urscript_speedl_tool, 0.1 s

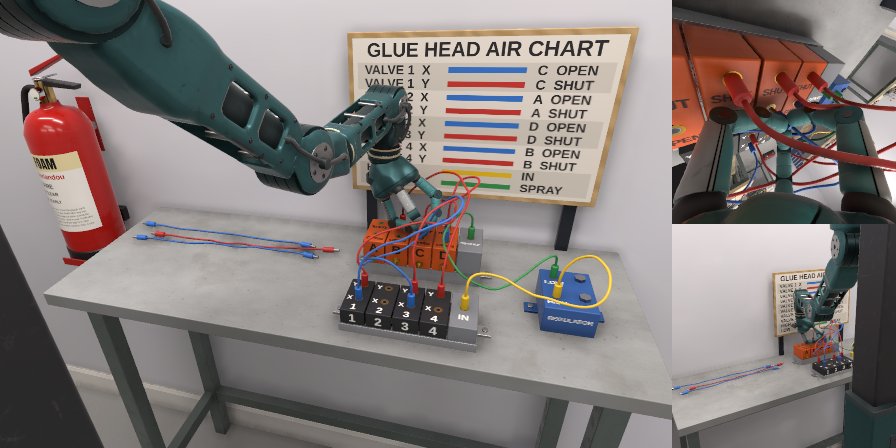R 147 434 745, 51 77 -38, 66 -63 -40, 5, tips 0 -5 131, 11 6 137, -13 7 137. Base. Camera 534, -3 48 87, 100 5 0

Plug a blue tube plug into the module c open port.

speedl(in_tool([-0.012, 0.005, 0.019, 0.00, 0.00, 0.00]), a=5)
rq_move(255)
set_thumb([0.000, 0.000, 0.000])
set_index([0.000, 0.000, 0.000])
set_middle([0.000, 0.000, 0.000])
set_base([0.000, 0.000, 0.00])
